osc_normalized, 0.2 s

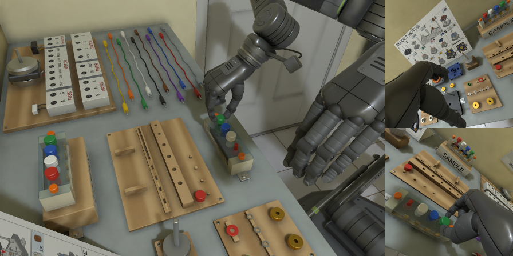R 488 -269 66, 5 -1 -100, 98 -17 5, 8, tips 15 30 124, 15 61 126, 7 45 63, -10 43 56, -22 42 51. L 531 12 240, 0 0 -100, -100 0 0, 96, tips 15 12 123, 21 -106 124, 4 -106 125, -13 -107 122, -28 -104 102. Camera 825 158 517, -39 -63 -67, -86 51 2

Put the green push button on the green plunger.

[0.000, 0.000, 0.000, 0.000, 0.000, 0.000, 1.00, -0.005, -0.031, 0.013, -0.004, 0.027, 0.008, 0.000, 0.000, 0.000, 0.000, 0.000, 0.000, 0.000, 0.000, 0.000, 0.000, 0.000, 0.000, 0.000, 0.000, 0.000, -1.00, 0.000, 0.000, 0.000, 0.000, 0.000, 0.000, 0.000, 0.000, 0.000, 0.000, 0.000, 0.000, 0.000, 0.000, 0.000]
